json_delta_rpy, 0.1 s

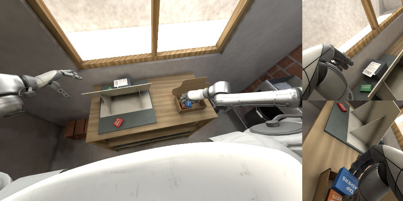R 438 -349 909, 20 -7 -98, 35 93 0, 45, tips 14 20 134, 25 80 135, 7 81 136, -11 77 131. L 542 329 1114, 14 -27 -95, -86 44 -25, 100, tips 9 7 134, 25 -109 136, 6 -109 135, -11 -110 132. Base. Head -11 58. Camera 122 -13 1536, 52 -10 -85, -19 -98 0

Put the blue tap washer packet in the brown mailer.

{"right": {"position": {"x": 3.3, "y": -10.5, "z": -2.1}, "rotation": {"roll": -0.1, "pitch": 0.0, "yaw": 2.3}, "grip": 0.29}}
